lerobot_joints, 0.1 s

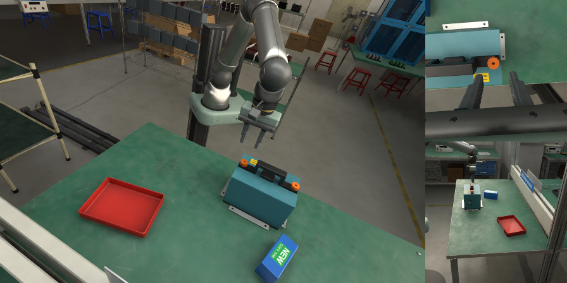R joints 3 23 -14 91 6 67 29, 549 -122 267, 0 0 -100, -73 -68 0, 38. Torso joints 511. Base. Camera 949 -491 662, -67 39 -63, 37 91 17
{"j1.pos": 2.8, "j2.pos": 22.7, "j3.pos": -14.2, "j4.pos": 91.2, "j5.pos": 6.1, "j6.pos": 67.0, "j7.pos": 28.7, "grip.pos": 35, "t1.pos": 510.8, "forward.pos": 0.0, "left.pos": 0.0, "turn_left.pos": 0.0}

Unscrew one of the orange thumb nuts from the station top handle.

{"j1.pos": 2.2, "j2.pos": 24.1, "j3.pos": -13.9, "j4.pos": 94.4, "j5.pos": 6.6, "j6.pos": 62.2, "j7.pos": 29.6, "grip.pos": 35, "t1.pos": 510.8, "forward.pos": 0.0, "left.pos": 0.0, "turn_left.pos": 0.0}
